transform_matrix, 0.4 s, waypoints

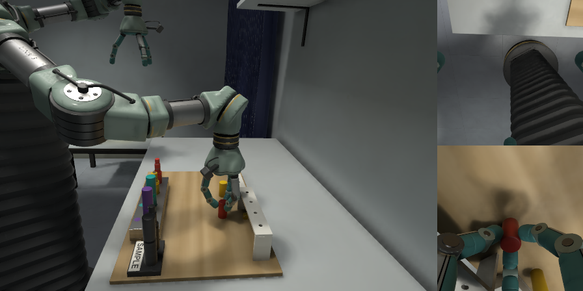R 444 -573 51, 1 -1 -100, 7 100 -1, 19, tips 0 -17 147, 16 9 147, -15 9 147. L 452 -25 361, 0 0 -100, 0 -100 0, 142, tips 0 82 147, 71 -41 147, -71 -41 147. Base. Camera 76 -1011 400, 58 74 -33, 79 -61 4
right matrix: -0.997 0.072 0.005 0.444 0.072 0.997 -0.006 -0.573 -0.006 -0.006 -1.000 0.051; gripper: 0.019; thumb: 0.000 -0.017 0.147; index: 0.016 0.009 0.147; middle: -0.015 0.009 0.147
left matrix: 1.000 0.002 -0.003 0.452 0.002 -1.000 0.001 -0.025 -0.003 -0.001 -1.000 0.361; gripper: 0.142; thumb: 0.000 0.082 0.147; index: 0.071 -0.041 0.147; middle: -0.071 -0.041 0.147
base: 0.000 0.000 0.000

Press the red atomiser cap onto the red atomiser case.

right matrix: -0.997 0.072 0.005 0.441 0.072 0.997 -0.006 -0.567 -0.006 -0.006 -1.000 0.061; gripper: 0.001; thumb: 0.000 -0.001 0.139; index: -0.005 -0.003 0.134; middle: 0.004 -0.002 0.134
left matrix: 1.000 0.002 -0.003 0.452 0.002 -1.000 0.000 -0.025 -0.003 0.000 -1.000 0.360
